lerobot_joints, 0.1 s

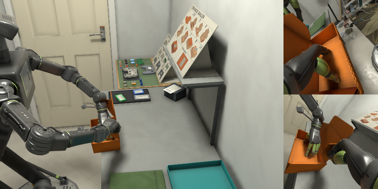R joints 76 56 -105 95 -18 19 87, 495 -139 903, 19 40 -90, 39 81 44, 0, tips 13 48 123, 21 52 126, 4 50 124, -12 51 121, -27 53 109. L joints 50 26 -77 81 78 -45 -36, 455 5 774, 1 -3 -100, -18 98 -3, 96, tips 16 13 123, 21 -101 126, 5 -101 123, -13 -105 122, -28 -103 103. Torso joints 460. Base. Camera 476 -1337 1850, 13 85 -52, 99 -16 -1
{"right_j1.pos": 75.7, "right_j2.pos": 55.6, "right_j3.pos": -105.5, "right_j4.pos": 95.0, "right_j5.pos": -18.2, "right_j6.pos": 18.7, "right_j7.pos": 87.1, "right_grip.pos": 0, "right_thumb_x.pos": 13.2, "right_thumb_y.pos": 48.0, "right_thumb_z.pos": 122.6, "right_index_x.pos": 20.5, "right_index_y.pos": 52.4, "right_index_z.pos": 125.9, "right_middle_x.pos": 3.5, "right_middle_y.pos": 50.0, "right_middle_z.pos": 124.5, "right_ring_x.pos": -12.5, "right_ring_y.pos": 50.9, "right_ring_z.pos": 121.5, "right_little_x.pos": -27.2, "right_little_y.pos": 52.7, "right_little_z.pos": 109.5, "left_j1.pos": 50.2, "left_j2.pos": 25.7, "left_j3.pos": -77.2, "left_j4.pos": 80.5, "left_j5.pos": 77.6, "left_j6.pos": -45.0, "left_j7.pos": -36.5, "left_grip.pos": 100, "left_thumb_x.pos": 15.6, "left_thumb_y.pos": 13.4, "left_thumb_z.pos": 122.6, "left_index_x.pos": 20.9, "left_index_y.pos": -100.9, "left_index_z.pos": 125.8, "left_middle_x.pos": 5.1, "left_middle_y.pos": -100.8, "left_middle_z.pos": 123.4, "left_ring_x.pos": -12.5, "left_ring_y.pos": -104.7, "left_ring_z.pos": 121.7, "left_little_x.pos": -28.2, "left_little_y.pos": -103.3, "left_little_z.pos": 102.9, "t1.pos": 459.9, "forward.pos": 0.0, "left.pos": 0.0, "turn_left.pos": 0.0}

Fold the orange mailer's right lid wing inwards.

{"right_j1.pos": 74.7, "right_j2.pos": 55.0, "right_j3.pos": -105.6, "right_j4.pos": 101.1, "right_j5.pos": -17.2, "right_j6.pos": 4.9, "right_j7.pos": 89.2, "right_grip.pos": 0, "right_thumb_x.pos": 18.2, "right_thumb_y.pos": 72.0, "right_thumb_z.pos": 110.1, "right_index_x.pos": 19.5, "right_index_y.pos": 34.9, "right_index_z.pos": 117.9, "right_middle_x.pos": 4.6, "right_middle_y.pos": 45.1, "right_middle_z.pos": 121.5, "right_ring_x.pos": -12.4, "right_ring_y.pos": 51.4, "right_ring_z.pos": 121.4, "right_little_x.pos": -27.3, "right_little_y.pos": 53.5, "right_little_z.pos": 109.5, "left_j1.pos": 49.3, "left_j2.pos": 24.9, "left_j3.pos": -77.8, "left_j4.pos": 78.1, "left_j5.pos": 77.8, "left_j6.pos": -44.9, "left_j7.pos": -37.7, "left_grip.pos": 100, "left_thumb_x.pos": 15.2, "left_thumb_y.pos": 9.6, "left_thumb_z.pos": 124.2, "left_index_x.pos": 20.9, "left_index_y.pos": -103.6, "left_index_z.pos": 124.8, "left_middle_x.pos": 3.8, "left_middle_y.pos": -103.6, "left_middle_z.pos": 125.4, "left_ring_x.pos": -12.4, "left_ring_y.pos": -104.3, "left_ring_z.pos": 121.7, "left_little_x.pos": -28.0, "left_little_y.pos": -102.7, "left_little_z.pos": 103.1, "t1.pos": 459.3, "forward.pos": -0.1, "left.pos": 0.1, "turn_left.pos": 0.0}
